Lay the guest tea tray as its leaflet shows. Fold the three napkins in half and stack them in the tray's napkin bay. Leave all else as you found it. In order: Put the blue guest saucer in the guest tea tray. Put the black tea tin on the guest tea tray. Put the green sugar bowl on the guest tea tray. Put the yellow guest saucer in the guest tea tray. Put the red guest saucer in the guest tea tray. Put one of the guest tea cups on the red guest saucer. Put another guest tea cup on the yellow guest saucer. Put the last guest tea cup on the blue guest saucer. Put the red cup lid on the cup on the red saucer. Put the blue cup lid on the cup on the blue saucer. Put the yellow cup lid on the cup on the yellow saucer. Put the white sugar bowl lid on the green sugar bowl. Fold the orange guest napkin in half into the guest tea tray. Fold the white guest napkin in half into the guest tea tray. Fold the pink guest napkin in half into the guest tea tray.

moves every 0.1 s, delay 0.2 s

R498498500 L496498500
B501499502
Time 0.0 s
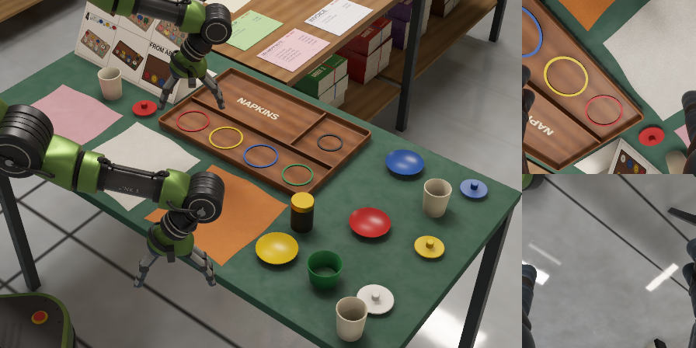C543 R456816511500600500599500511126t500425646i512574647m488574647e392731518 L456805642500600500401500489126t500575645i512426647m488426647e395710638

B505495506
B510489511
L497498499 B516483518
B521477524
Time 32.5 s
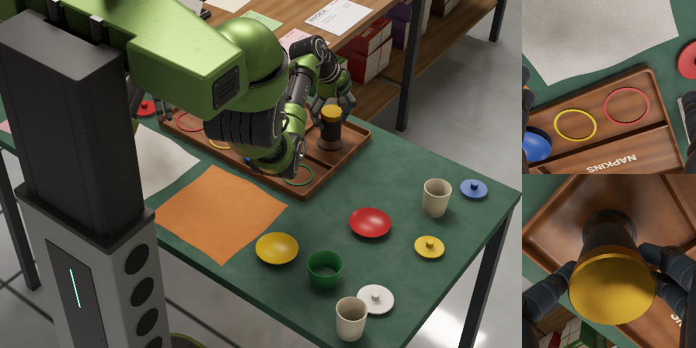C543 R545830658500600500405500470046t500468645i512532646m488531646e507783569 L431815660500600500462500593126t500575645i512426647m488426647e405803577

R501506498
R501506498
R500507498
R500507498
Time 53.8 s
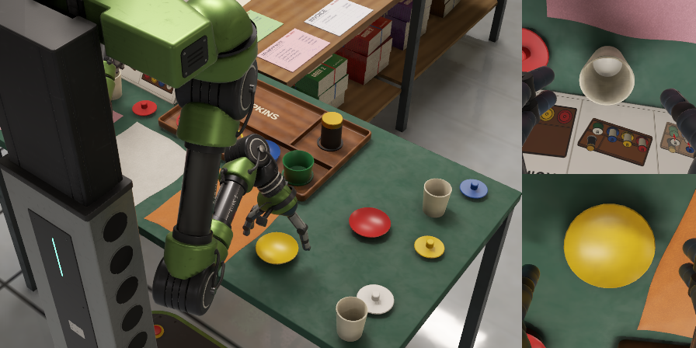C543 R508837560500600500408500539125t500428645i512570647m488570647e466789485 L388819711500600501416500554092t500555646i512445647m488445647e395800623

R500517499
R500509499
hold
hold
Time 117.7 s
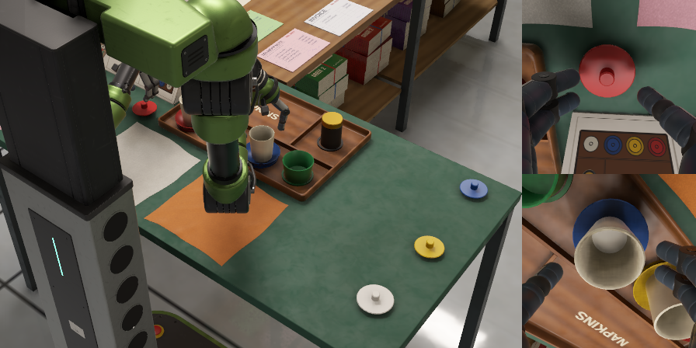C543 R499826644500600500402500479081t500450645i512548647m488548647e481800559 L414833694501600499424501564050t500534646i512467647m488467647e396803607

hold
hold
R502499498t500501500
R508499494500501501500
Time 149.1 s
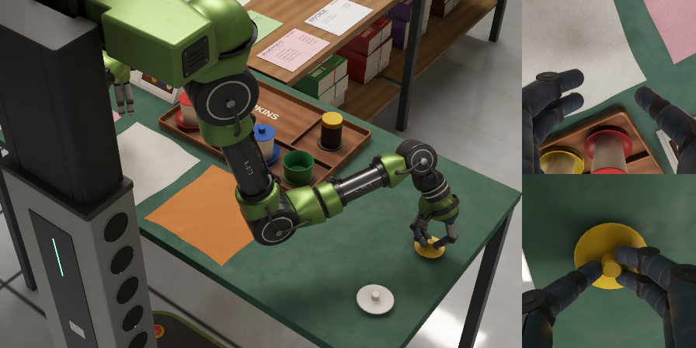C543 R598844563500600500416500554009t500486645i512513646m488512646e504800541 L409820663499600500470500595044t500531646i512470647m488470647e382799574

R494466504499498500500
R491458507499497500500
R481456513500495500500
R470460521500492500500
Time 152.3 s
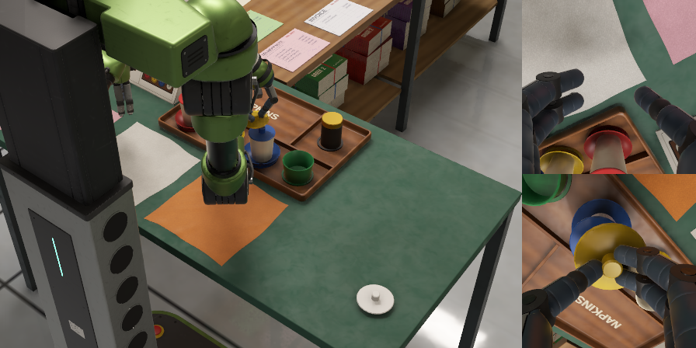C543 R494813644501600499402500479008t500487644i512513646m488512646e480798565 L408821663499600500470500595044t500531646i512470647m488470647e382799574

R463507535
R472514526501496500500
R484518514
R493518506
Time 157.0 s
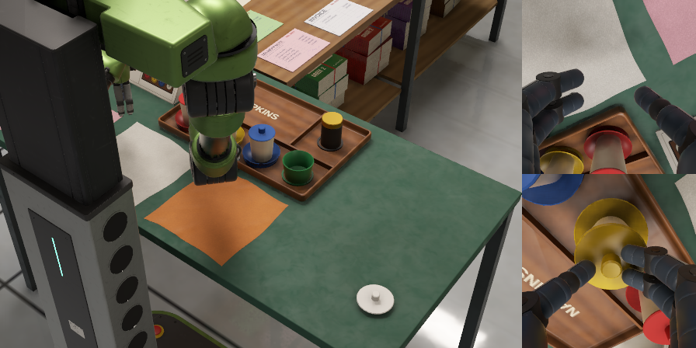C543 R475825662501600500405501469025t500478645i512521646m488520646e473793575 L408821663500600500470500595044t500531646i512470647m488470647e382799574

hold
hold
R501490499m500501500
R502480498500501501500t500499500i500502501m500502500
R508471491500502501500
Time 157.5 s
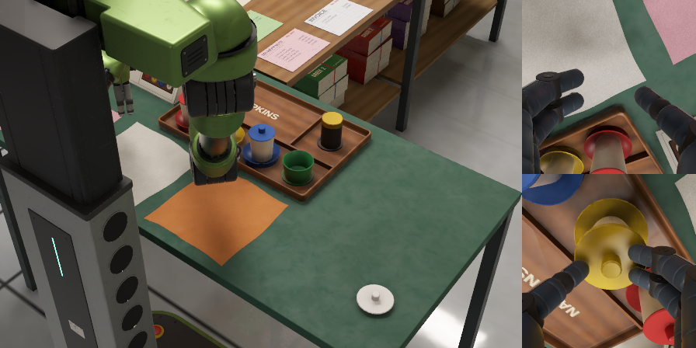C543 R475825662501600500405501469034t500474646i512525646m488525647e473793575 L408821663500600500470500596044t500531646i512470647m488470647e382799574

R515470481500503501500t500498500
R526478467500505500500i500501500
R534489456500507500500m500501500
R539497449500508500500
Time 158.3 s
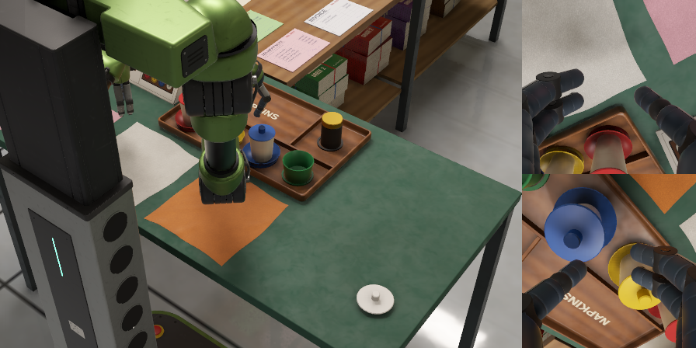C543 R491815643499600501402499479039t500471646i512527647m488527647e479798564 L408821663500600500470500596044t500531646i512470647m488470647e382799574

R541502447500508499500t500499500m500501500
R541502447500509499500
R540504447500510500500
R539505447499513500500
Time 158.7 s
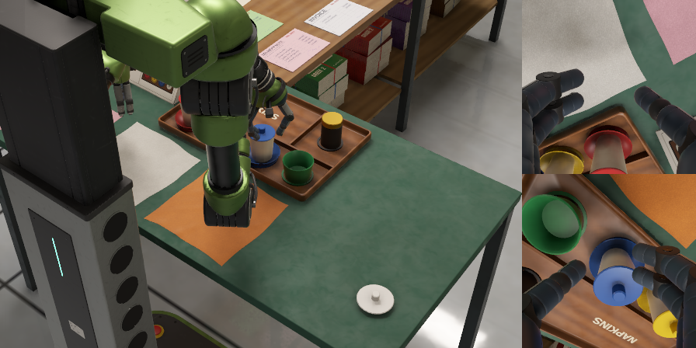C543 R505815626499600501401499488040t500471646i512529647m488528647e482802550 L408821663500600500470500595044t500531646i512470647m488470647e382799574

R538507446499516500500
R538507446499518499500
R537509445499519499500
R537509445499520499500
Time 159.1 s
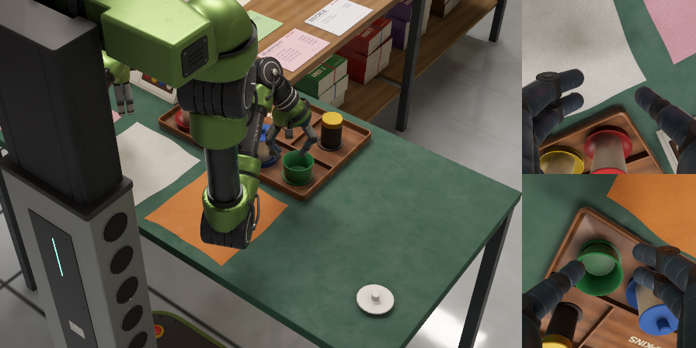C543 R518817609499600500400499503041t500470646i512529647m488529647e482803538 L409821663500600500470500595044t500531646i512470647m488470647e382799574

R537509445499520499500
R537509445500520499500
R537509446500520499500
R537509445499520499500
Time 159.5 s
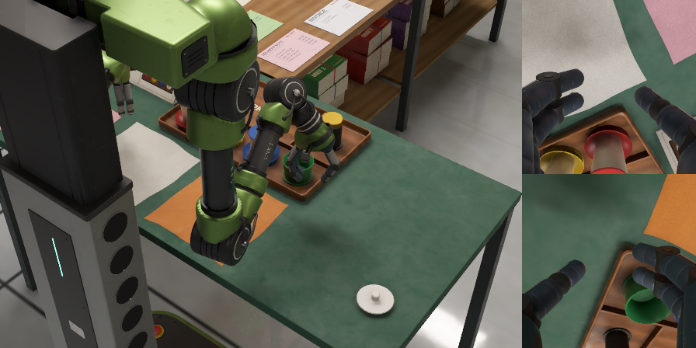C543 R531820591499600500403499525041t500470646i512529647m488529647e479803528 L409820663500600500470500596044t500531646i512470647m488470647e382799574

R537509446499520499500
R536510445499520499500
R535510445499520499500
R531511443499521499500
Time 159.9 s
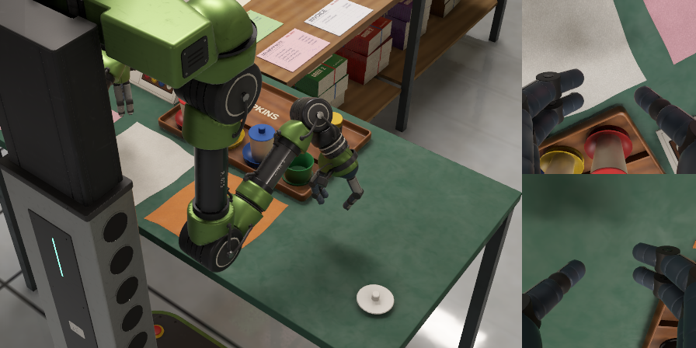C543 R543823573499600501411499546041t500470646i512529647m488529647e474803524 L409820663500600500470500595044t500531646i512470647m488470647e382799574

R527512442499522500500
R522513441499523500500
R519513440499524499500
R516514440499525499500
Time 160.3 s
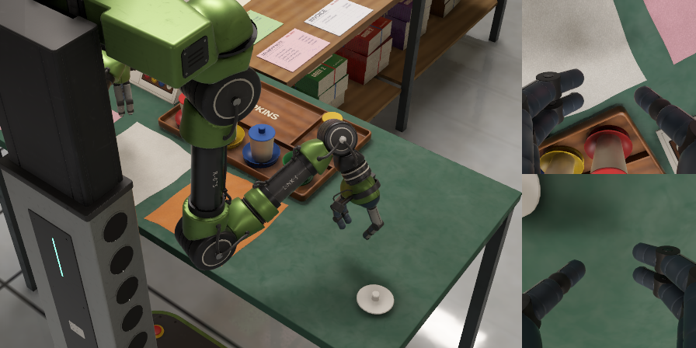C543 R553827555499600501425499566041t500470646i512529647m488529647e471803526 L409820663500600500470500596044t500531646i512470647m488470647e382799574

R515514440499524499500
R513513445499522500500
R512511451499520500500
R510508463499515500500
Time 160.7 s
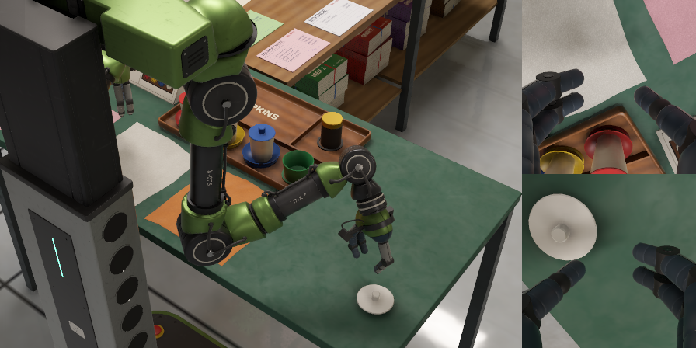C543 R559832536499600501446499584041t500470646i512529647m488529647e471803529 L409820663500600500470500596044t500531646i512470647m488470647e382799574

R507506473499511499500
R504503485499506499500
hold
R500500497
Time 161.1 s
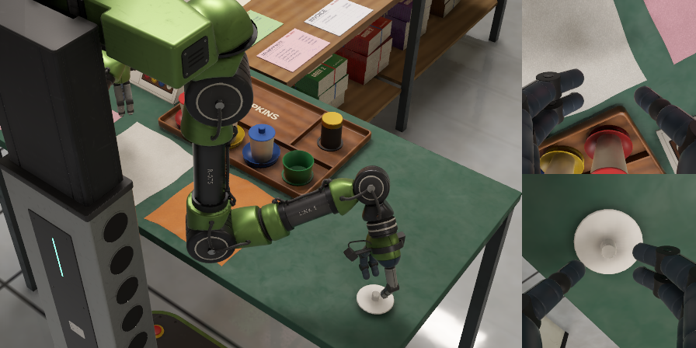C543 R562834523499600501461499592041t500470646i512529647m488529647e473803531 L409820663499600500470500595044t500531646i512470647m488470647e382799574

hold
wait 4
R499500501
hold
hold
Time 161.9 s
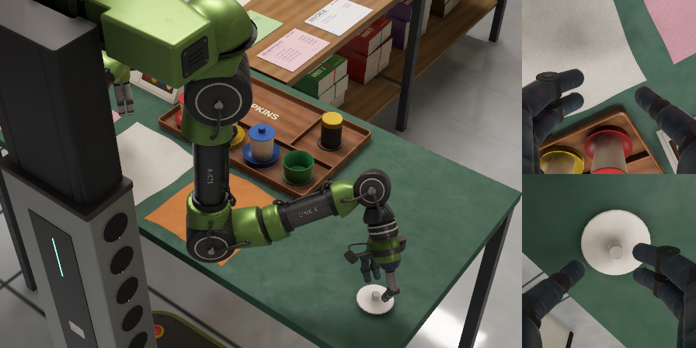C543 R563835522500600500462500593041t500470646i512529647m488529647e474803532 L409820663499600500470500596044t500531646i512470647m488470647e382799574

R499500500
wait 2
R499505501
R499511502t500501500i500499500m500499500
R499516503
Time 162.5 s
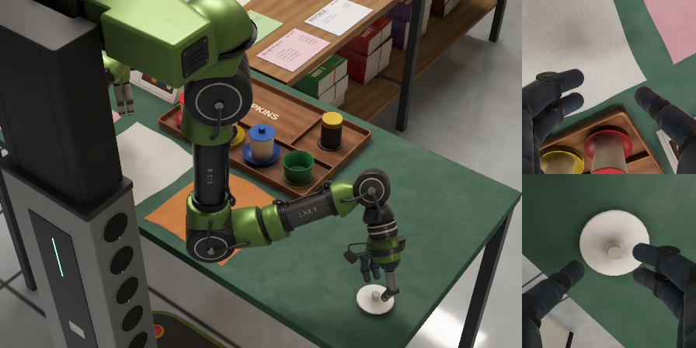C543 R562835523500600500462500593041t500470646i512529647m488529647e473803532 L409820663499600500470500595044t500531646i512470647m488470647e382799574

R499518502
R499518501t500501500i500499500m500499500
R499517501
R499512500
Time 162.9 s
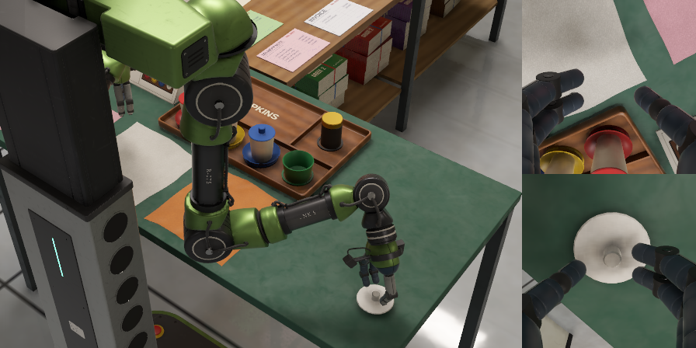C543 R562840523500600500462500593040t500471646i512528647m488528647e472803531 L409820663499600500470500596044t500531646i512470647m488470647e382799574

hold
hold
hold
hold
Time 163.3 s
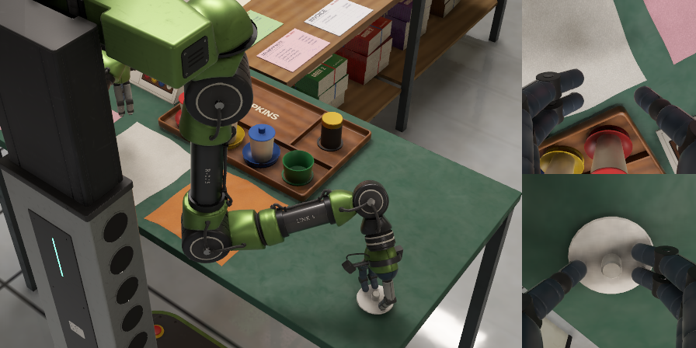C543 R562844524500600500462500593039t500471646i512528647m488527647e471803531 L409820663499600500470500595044t500531646i512470647m488470647e382799574

Rt500506500i500494500m500494500
hold
Rt500506500m500494500
Rt500506500i500494500m500494500
Rt500506500i500494500m500494500
Rt500506500i500494500m500494500
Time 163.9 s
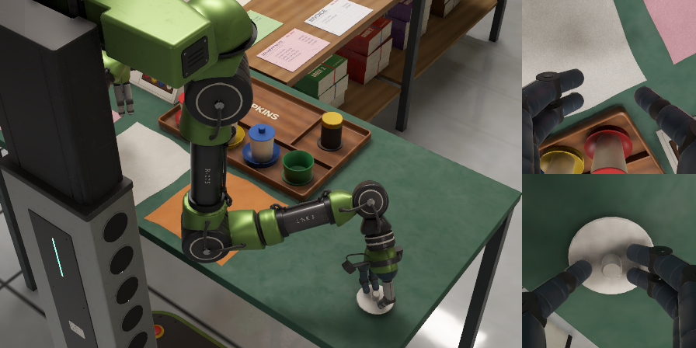C543 R562844524500600500462500593028t500477646i512522647m488522647e471803531 L409820663499600500470500595044t500531646i512470647m488470647e382799574

Rt500506500i500494500m500494500
Rt500506500i500494500m500494500
Rt500506500i500494500m500494500
Rt500502499i500499499m500498499
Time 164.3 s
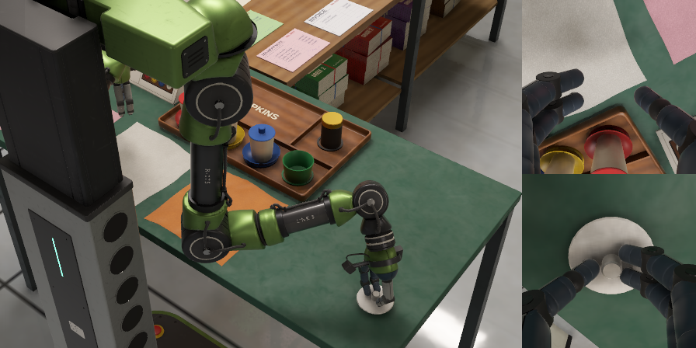C543 R562844524500600500462500593015t500484646i512516647m488516647e471803531 L409820663499600500470500595044t500531646i512470647m488470647e382799574

Rt500505497i500498498m500496498
Rt500508496i500496497m500494497
Ri500495498
Rm500493497
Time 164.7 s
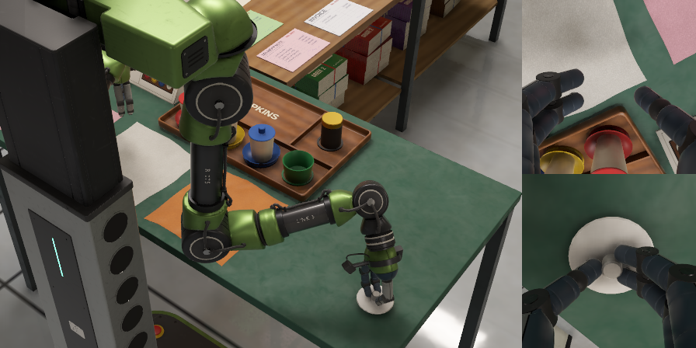C543 R562844524500600500462500593010t500486646i512513647m488514647e471803531 L409820663499600500470500596044t500531646i512470647m488470647e382799574

hold
Ri500495498
hold
Rt500507497
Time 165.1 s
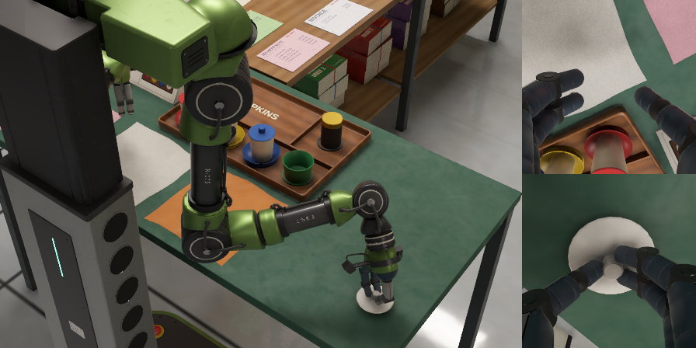C543 R562844524500600500462500593008t500487645i512513646m488513647e471803531 L409820663499600500470500595044t500531646i512470647m488470647e382799574

hold
hold
R500491501
R500482502500499500500
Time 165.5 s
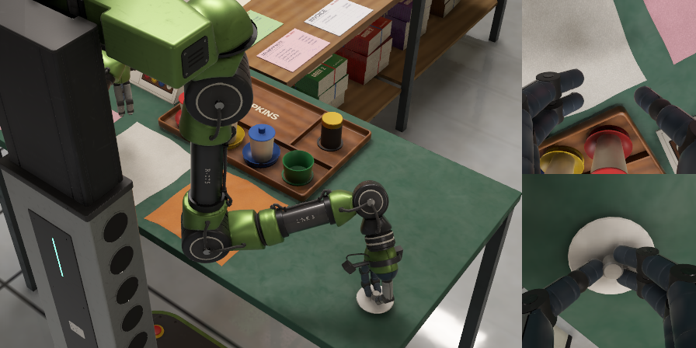C543 R562844524500600500462500593008t500488645i512512646m488513646e471803531 L409820663499600500470500595044t500531646i512470647m488470647e382799574

R499469506500498500500
R497461510500497500500
R495461520500492500500
R492468530500486500500
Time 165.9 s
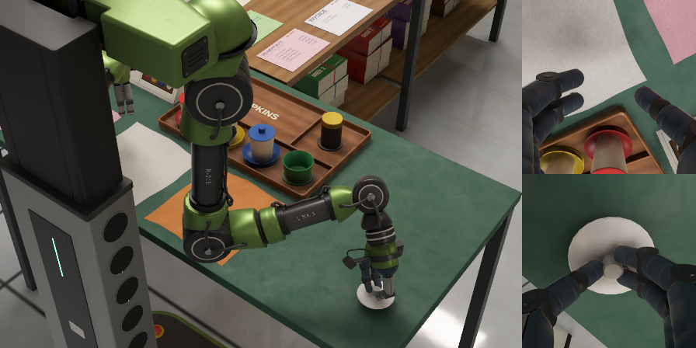C543 R562839524500600500462500592008t500488645i512512646m488513646e472803531 L409820663499600500470500595044t500531646i512470647m488470647e382799574

R489478541500481501500
R486485548500479501500
R485489552500478501500
R485490553501478500500
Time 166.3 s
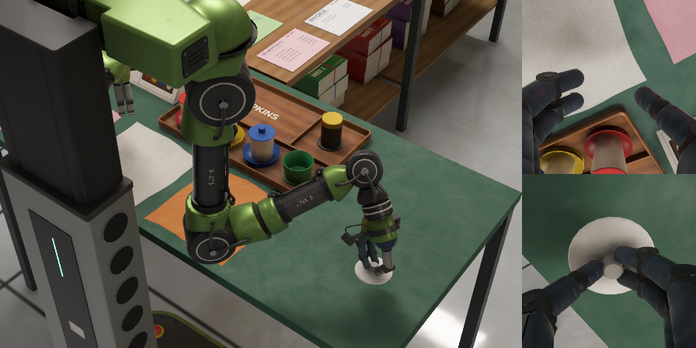C543 R560828533500600500450500587008t500488645i512512646m488513646e473803530 L409820663499600500470500595044t500531646i512470647m488470647e382799574

R486491554501477500500
R486491554501477500500
R485492554501477500500
R484492554501478500500
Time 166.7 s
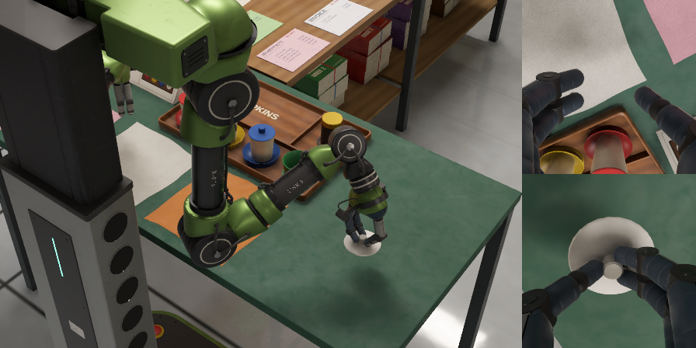C543 R555825550500600499430501571008t500488645i512512646m488513646e472803528 L409820663499600500470500596044t500531646i512470647m488470647e382799574

R482494553501479501500
R479495554501481501500
R477497554501482501500i500495499m500492497
R476498554501482500500
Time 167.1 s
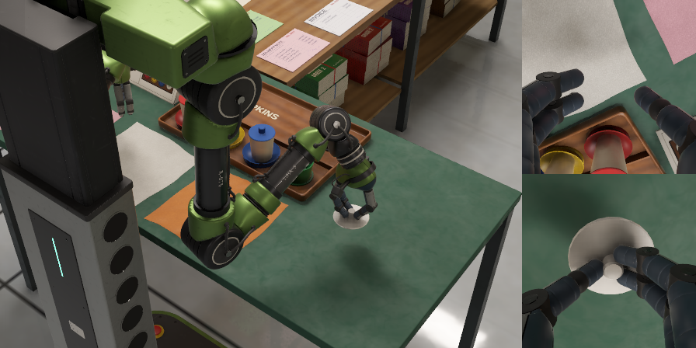C543 R550822568500600499414501551008t500488645i512512646m488513646e475803527 L409820663499600500470500595044t500531646i512470647m488470647e382799574

R475499553501482500500
R474499553501483500500
R474498554501483501500
R474498554501483501500
